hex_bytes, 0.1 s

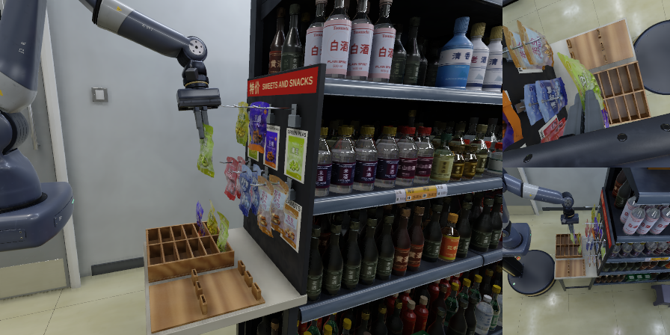R -127 78 735, 18 96 -23, -92 8 -38, 2. Camera 1203, 1 22 98, 100 -3 0

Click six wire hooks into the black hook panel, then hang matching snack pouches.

9027DB7CD800800800FF8
